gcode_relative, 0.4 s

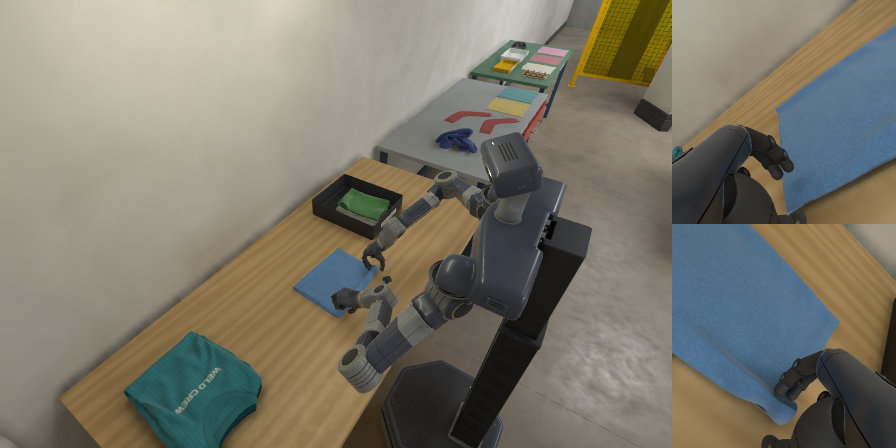R 447 -98 847, -26 -1 -97, 96 4 -26, 42, tips 15 19 124, 24 74 125, 6 79 126, -10 40 66, -21 39 60. L 443 146 846, 23 1 -97, -97 -3 -23, 39, tips 15 -20 124, 23 -74 126, 7 -74 125, -10 -40 66, -21 -39 59. Base. Camera -24 888 1987, 43 -63 -64, -83 -56 0

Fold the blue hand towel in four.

T1 G91 G1 X0.3 Y0.3 Z33.1 A0.3 B-8.7 C0.0 S41.3
T1 M100 (index) 0.0 1.1 0.0
T1 M100 (middle) 0.5 -1.8 0.0
T2 G91 G1 X2.6 Y0.2 Z31.8 A-0.4 B6.9 C0.0 S41.5
T2 M100 (index) 0.0 -1.0 0.0
T2 M100 (middle) -0.5 -1.0 0.0
